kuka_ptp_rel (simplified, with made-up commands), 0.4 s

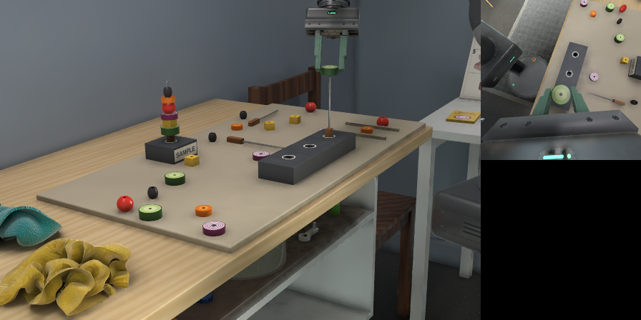R joints -4 32 80 24 87 49, 485 64 202, -32 39 -87, 77 64 0, 37. Torso joints 477. Base. Camera -524 1080 461, 75 -58 -31, -62 -79 -3

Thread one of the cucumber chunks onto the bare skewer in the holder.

PTP_REL {A1 0.05, A2 3.34, A3 2.59, A4 0.22, A5 -5.39, A6 -2.49}
GRIP(36.4)
